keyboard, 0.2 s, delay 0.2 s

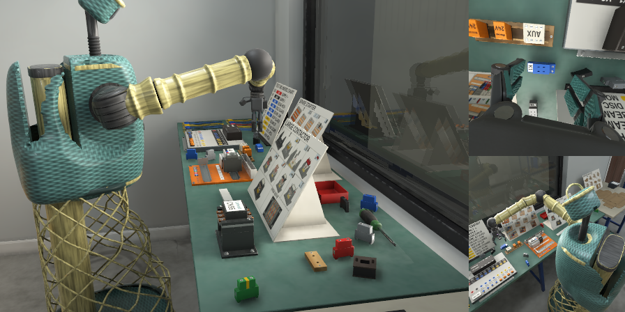R 97 450 2102, -1 100 0, 7 0 100, 84. Base. Camera 565, -1 27 96, 100 3 0

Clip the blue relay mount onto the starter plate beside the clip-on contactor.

> d2 f12 s2 q2
